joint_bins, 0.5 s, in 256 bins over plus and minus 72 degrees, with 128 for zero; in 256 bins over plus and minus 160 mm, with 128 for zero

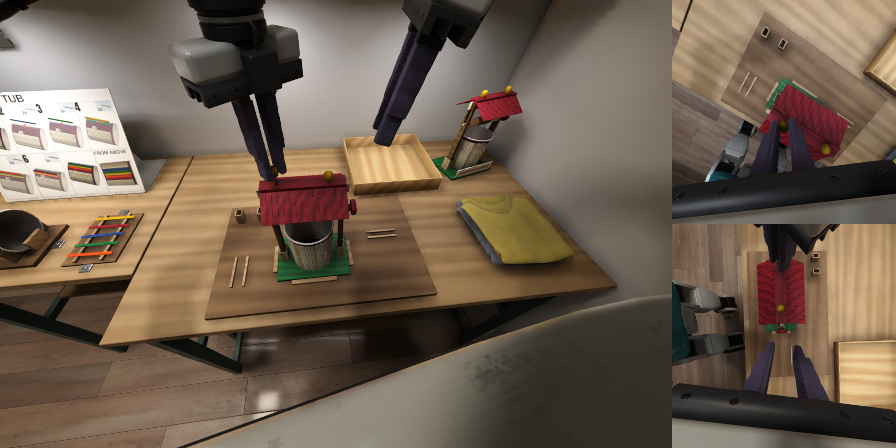R joints 116 48 -81 100 -64 100 -11, 429 -177 346, 8 23 -97, 94 -34 0, 30. L joints 112 8 -87 74 -70 101 -80, 459 -6 290, 0 0 -100, 51 -86 0, 15. Torso joints 346. Base. Head -16 50. Camera 144 -21 510, 61 -18 -77, -28 -96 0

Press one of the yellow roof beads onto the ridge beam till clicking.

128 128 128 128 128 128 128 60 126 129 127 131 127 126 129 0 128 128 128 128 128 128
